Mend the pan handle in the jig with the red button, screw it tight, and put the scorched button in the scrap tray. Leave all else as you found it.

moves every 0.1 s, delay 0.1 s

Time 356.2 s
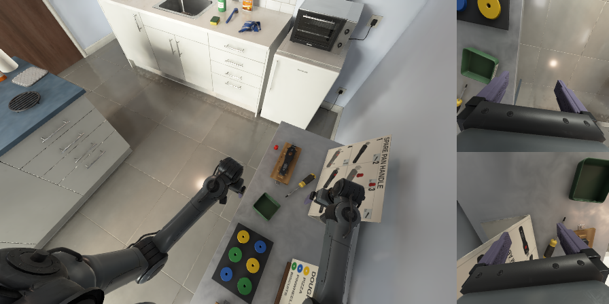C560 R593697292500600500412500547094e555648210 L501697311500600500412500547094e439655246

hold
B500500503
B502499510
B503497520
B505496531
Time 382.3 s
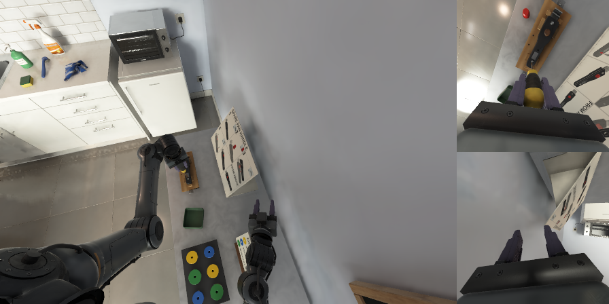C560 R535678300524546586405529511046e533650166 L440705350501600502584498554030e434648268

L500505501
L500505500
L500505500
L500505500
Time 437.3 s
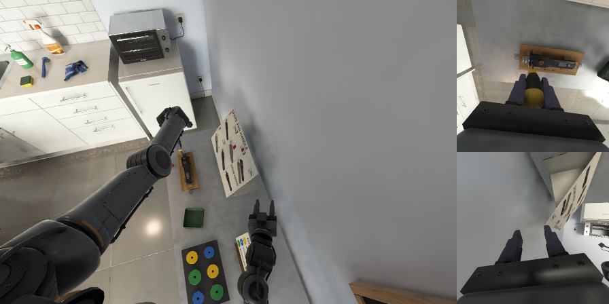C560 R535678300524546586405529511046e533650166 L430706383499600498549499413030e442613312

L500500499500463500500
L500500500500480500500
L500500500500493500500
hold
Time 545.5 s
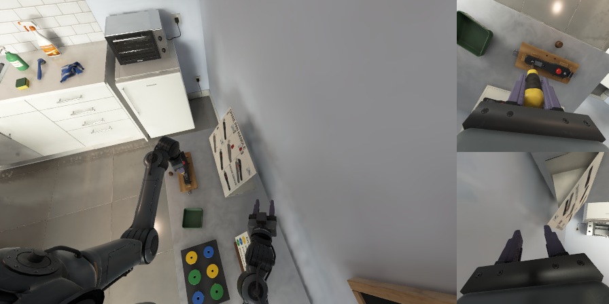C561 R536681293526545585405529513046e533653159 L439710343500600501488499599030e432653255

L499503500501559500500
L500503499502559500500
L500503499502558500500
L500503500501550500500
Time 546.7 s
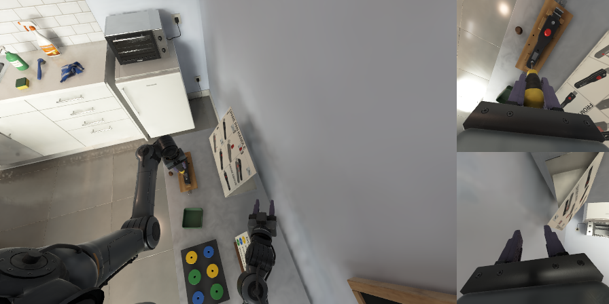C561 R536681293526545585405529513046e533653159 L439709343502600502579498562030e433651260

L500499499500457500500
L500499500500448500500
L499500500500444501500
L500500500500443501500
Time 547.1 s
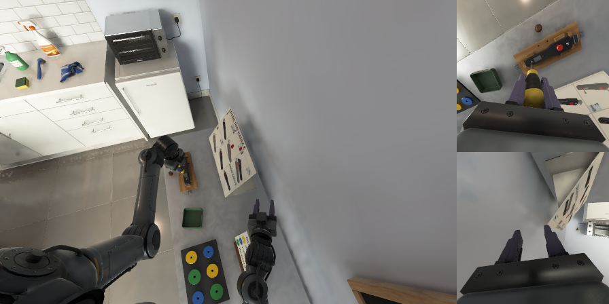C561 R536681293526545585405529513046e533653159 L439708343499600502505498600030e433653255

L500500500500442500500
L500500500500442500500
L500500500500443500500
L500500500500443500500
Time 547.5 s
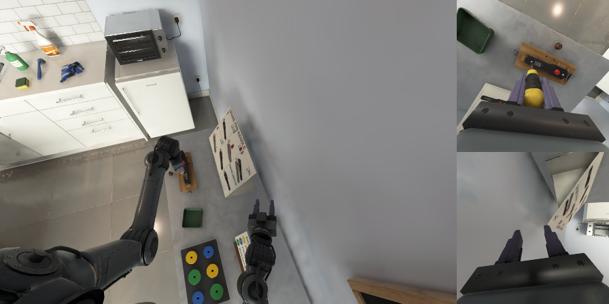C561 R536681293526545585405529513046e533653159 L439708343498600501435498576030e432653253

L500500500500442500500
L500499500500442501500
L500499500500443501500
L500500500500443500500
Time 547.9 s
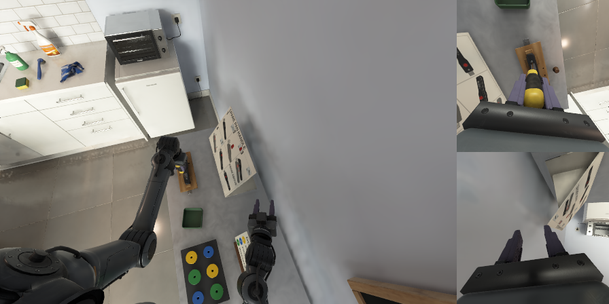C561 R536681293526545585405529513046e533653159 L439708343498600499401497487030e430653253

L500500500500443500500
L500500501500443500500
L500500501500442500500
L500500500500442500500
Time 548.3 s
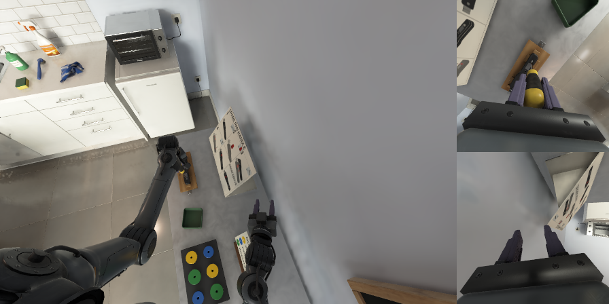C561 R536681293526545585405529513046e533653159 L439708343499600498438498422030e430653256

L500500500500443501500
L500499500500443501500
L500499500500442500500
L500500500500444500500
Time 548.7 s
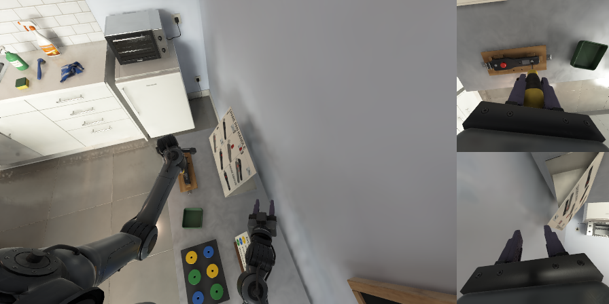C561 R536681293526545585405529513046e533653159 L439708343501600498521498402030e431652259

L500500500500453500500
L500500501500464500500
L500504500500479500500
L500508500500496500500
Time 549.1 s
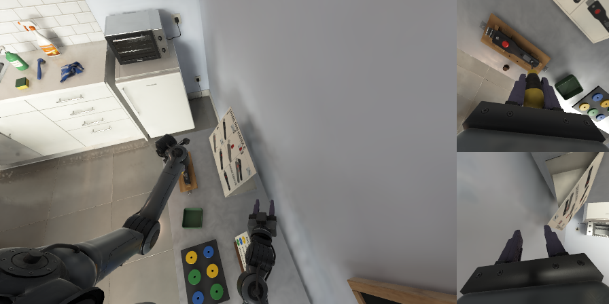C561 R536681293526545585405529513046e533653159 L439709343502600499569498428030e433651262

L500506500500514500500
L500504499500530500500
L500504498501544500500
L500503499500554500500
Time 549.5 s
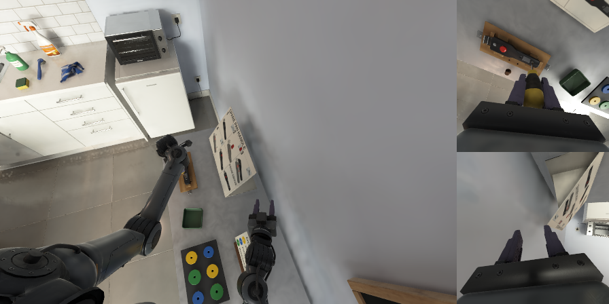C561 R536681293526545585405529513046e533653159 L439710343502600498536498407030e433651260

L500503499500558501500
L500503499500559501500
L499503498500559500500
L499503499500559500500
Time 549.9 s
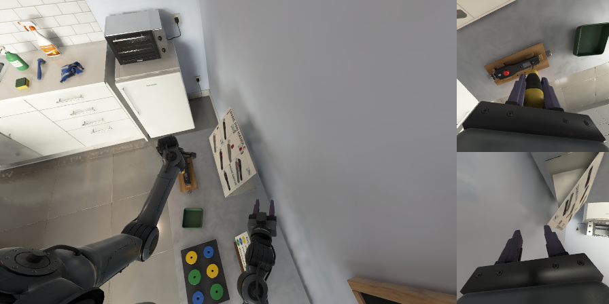C561 R536681293526545585405529513046e533653159 L439710343500600497443498418030e432652256

L500503499501560501500
L500503499501560501500
L499503499501559501500
L499503499501559501500
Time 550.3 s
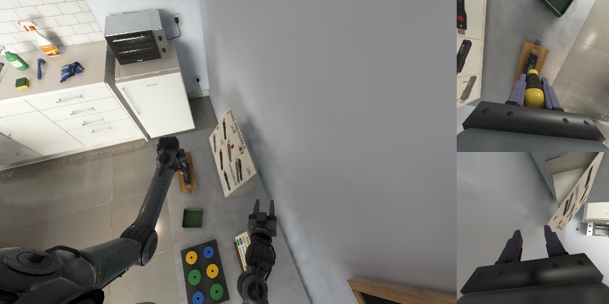C561 R536681293526545585405529513046e533653159 L439710343499600499402498481030e431653254

L499503499501559501500
L499504499501559501500
L499504500501559501500
L499504500501559501500
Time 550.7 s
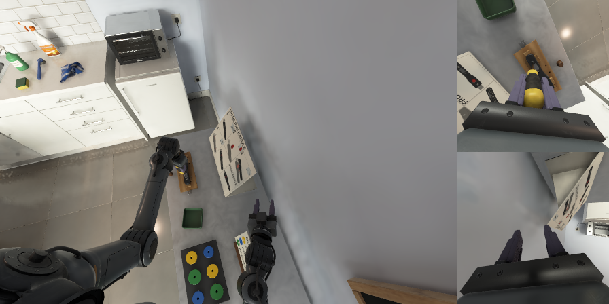C561 R536681293526545585405529513046e533653159 L439710343499600500430499571030e432653253

L499504500501560501500
L499504499501559501500
L499504499502559500500
L499504499502560500500
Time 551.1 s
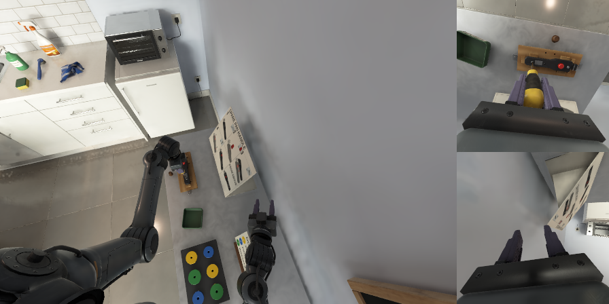C561 R536681293526545585405529513046e533653159 L439710343500600501510499600030e432653255

L500504500501560500500
L500504500501558500500
L500504499501549500500
L500504499501538500500
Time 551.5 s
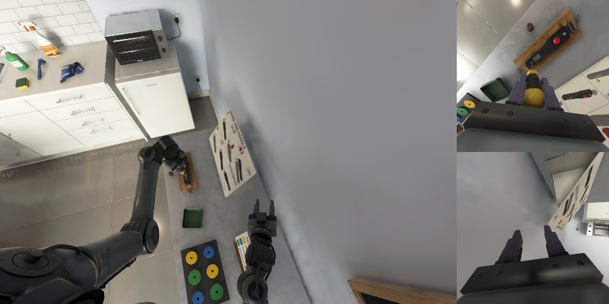C561 R536681293526545585405529513046e533653159 L439710343501600501572499569030e432651261

L500504499501522500500
hold
L500504498501502500500
hold
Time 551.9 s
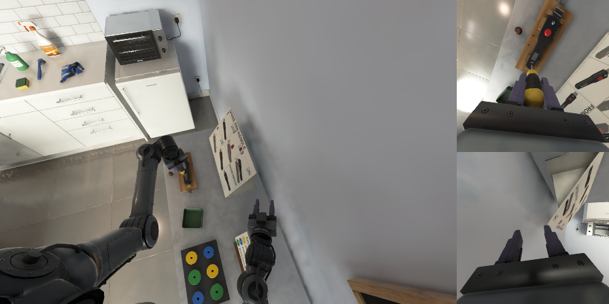C561 R536681293526545585405529513046e533653159 L439710343501600501584498554030e431651262

L500503498
L500499499501501500500
L500496499501499500500
L499495500501486500500
L500497500500471500500
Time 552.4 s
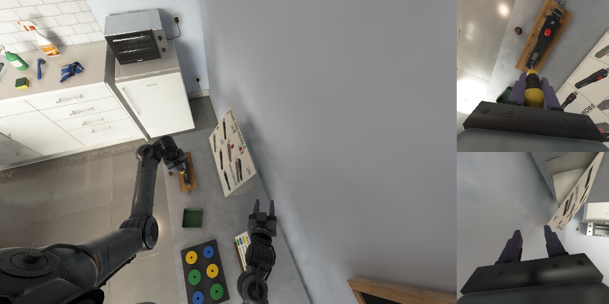C561 R536681293526545585405529513046e533653159 L439709343501600502582498557030e432651261

L500499499500457500500
L500500500500447500500
L499500500500443500500
L500500500500443501500
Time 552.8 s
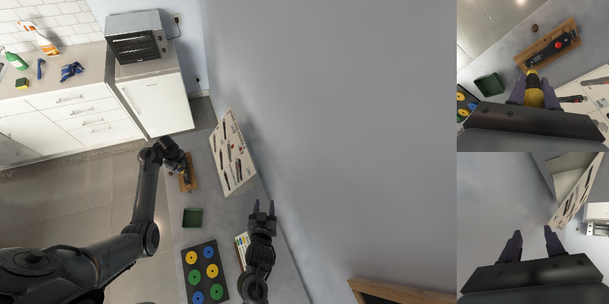C561 R536681293526546585405529513046e533653159 L439709343500600502526498596030e432652256

L500500499500443501500
L500500500500443500500
L500500500500443500500
L500499500500443500500
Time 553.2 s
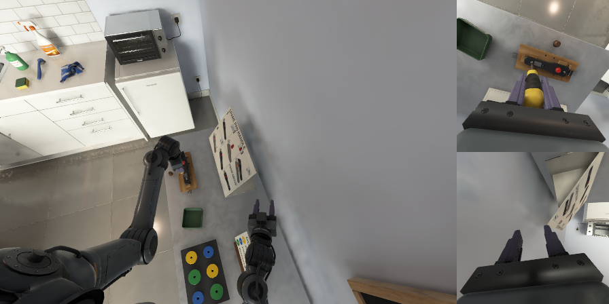C561 R536681293526545585405529513046e533653159 L439709343498600501443498582030e431653253

L500499500500442500500
L500500500500442500500
L500500500500443501500
L500500500500443501500
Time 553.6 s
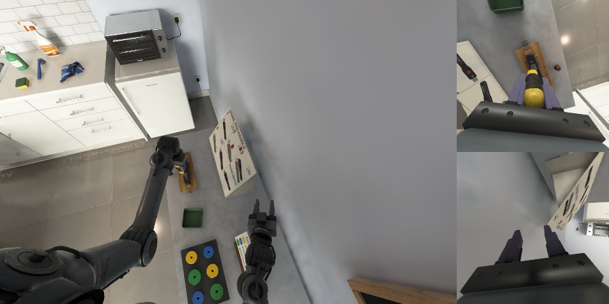C561 R536681293526545585405529513046e533653159 L439709343498600499400498508030e431653253

L500500500500443500500
L500500501500442500500
L500500501500443500500
L500499501500443500500
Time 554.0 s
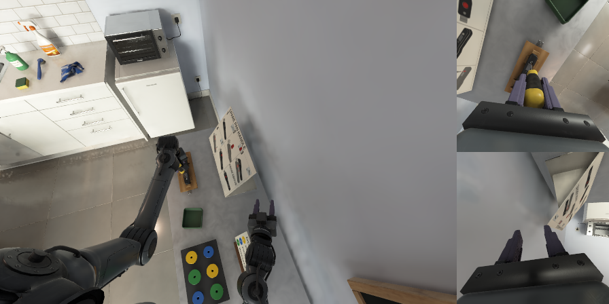C561 R536681293526545585405529513046e533653159 L439709343499600497430498429030e431653255

L500500500500442500500
L500500500500442501500
L500500500500443501500
L500499500500444500500
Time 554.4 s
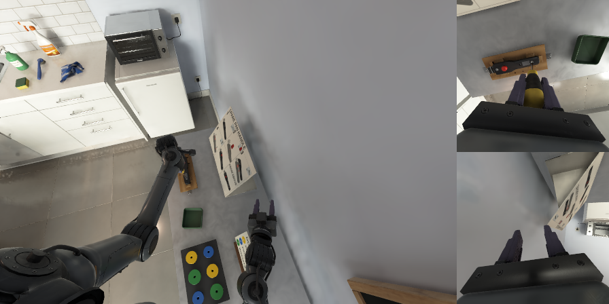C561 R536681293526545585405529513046e533653159 L439709343501600498510498401030e432652258

L500500500500452500500
L500501500500464500500
L500504501500480500500
L500507500500496500500
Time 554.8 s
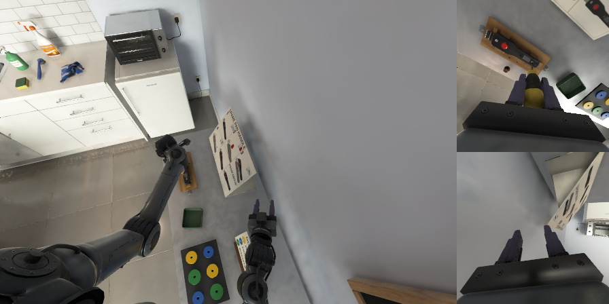C561 R536681293526545585405529513046e533653159 L439709343503600500568498426030e434651261

L501506499500514500500
L500505499500530500500
L500505498500544500500
L500504498500554500500
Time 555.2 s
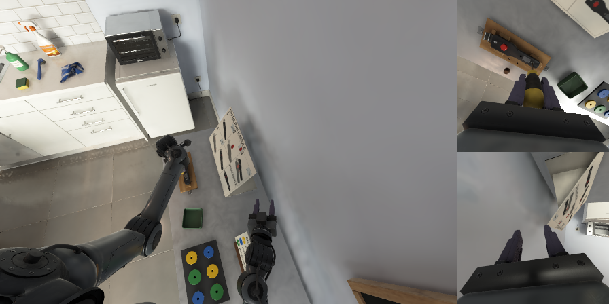C561 R536681293526545585405529513046e533653159 L439710343502600498536497407030e433651260

L500504498500558500500
L500504498500559500500
L500504498500560500500
L500504498501560501500
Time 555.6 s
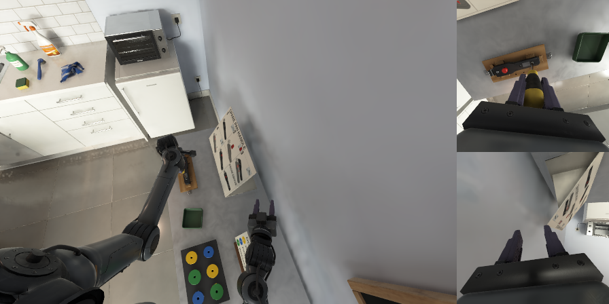C561 R536681293526545585405529513046e534653159 L439710343501600497462498407030e432652256

L499504498501559501500
L499504498500559500500
L499504499500559501500
L499504499501559501500
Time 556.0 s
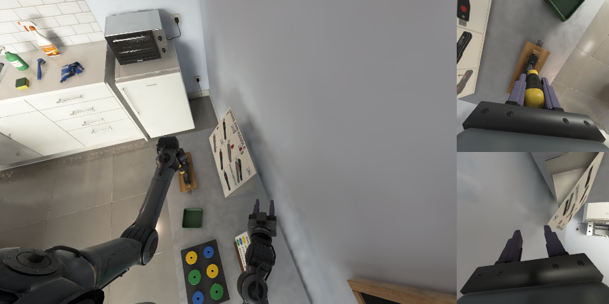C561 R536681293526545585405529513046e533653159 L439710343499600498405498470030e431653254

L499504499501560501500
L499504499501560501500
L499504499501559501500
L499504499501559501500
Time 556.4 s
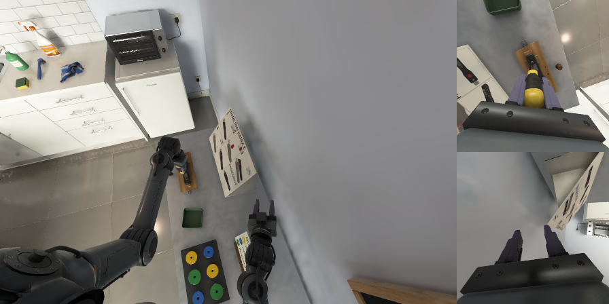C561 R536681293526545585405529513046e533653159 L439710343498600499416499555030e431653253

L499504500501559500500
L499504500501559500500
L500504499502559500500
L500504499502560500500
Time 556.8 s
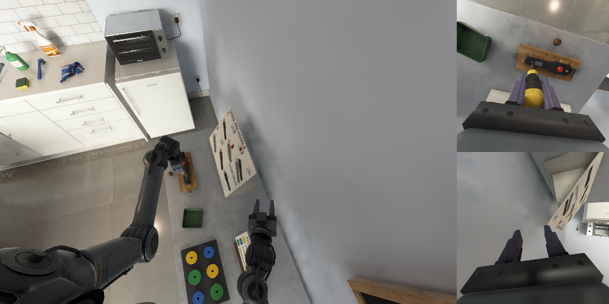C561 R536681293526545585405529513046e533653159 L439710343499600501499499600030e432652256

L500504500502560500500
L500504500501558499500
L500504499501549499500
L501504499501538499500
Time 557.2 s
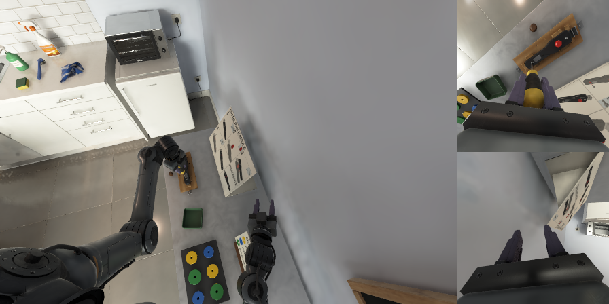C561 R536681293526545585405529513046e533653159 L439710343501600501572499569030e431651261

L501504498501522500500
L501504498501509500500
hold
hold
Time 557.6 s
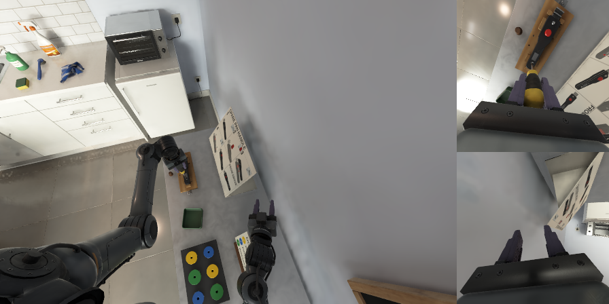C561 R536681293526545585405529513046e533653159 L439710343501600501584499554030e430650263

L500500499
L500496499501498500500e504502493
L500495499501486500500e506503489
L500497500500471500500e503503489
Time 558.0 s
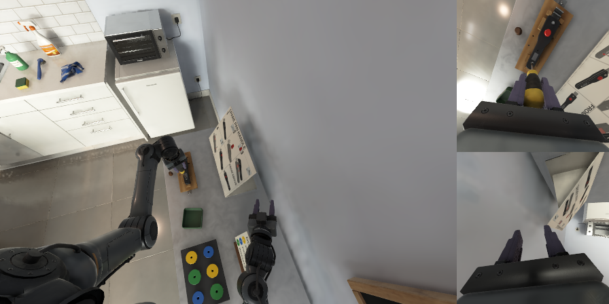C561 R536681293526545585405529513046e533653159 L439709343501600503579498562030e432651260

L499499500500457501500
L500500500500448501500
L500500499500444500500
L500500500500443500500
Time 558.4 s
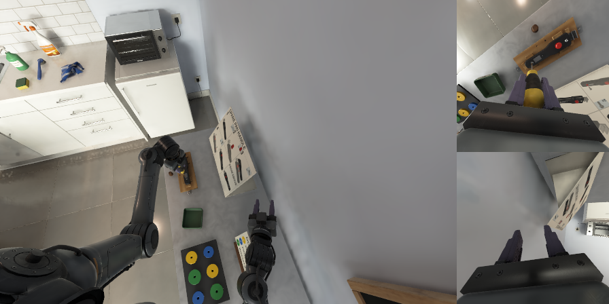C561 R536682293526545585405529513046e533653159 L439709343499600502527498596030e432653255

L500500500500443500500
L500500500500442501500
L500500499500442501500
L500499500501443500500
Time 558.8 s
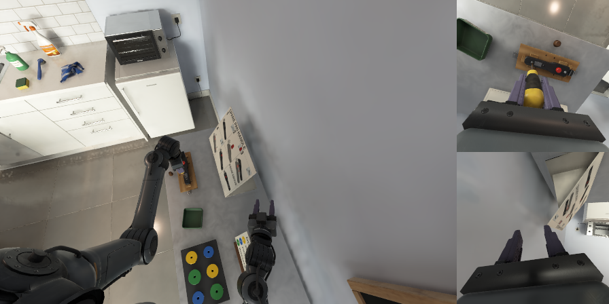C561 R536682293526545585405529513046e533653159 L439709342497600500434498575030e431653253

L500499501501443500500
L500500500500442500500
L500500500500442500500
L500500500500443500500
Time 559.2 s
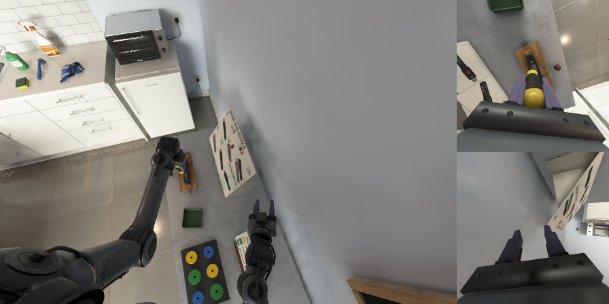C561 R536682293526545585405529513046e533653159 L439709343498600499400498497030e431653253

L500500500500443500500
L500500501500443500500
L501500501500442500500
L500499501500442500500
